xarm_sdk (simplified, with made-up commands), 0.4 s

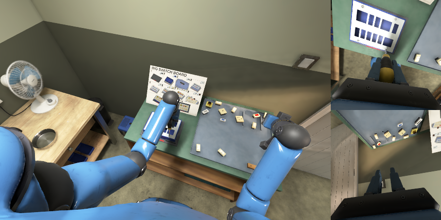R 542 -359 410, 75 -23 -62, 29 96 0, 26. L 543 85 209, 0 0 -100, 0 -100 0, 30. Base. Camera 102 16 945, 58 13 -80, 21 -98 0
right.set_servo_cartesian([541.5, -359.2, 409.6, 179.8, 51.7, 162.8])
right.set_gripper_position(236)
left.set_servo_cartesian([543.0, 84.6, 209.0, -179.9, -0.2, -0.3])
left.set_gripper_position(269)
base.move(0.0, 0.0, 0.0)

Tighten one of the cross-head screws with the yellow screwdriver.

right.set_servo_cartesian([541.9, -359.2, 409.5, 179.8, 51.6, 162.8])
left.set_servo_cartesian([542.7, 84.4, 215.2, -179.9, -0.2, 31.9])
left.set_gripper_position(2)
base.move(-0.2, -0.1, 0.0)
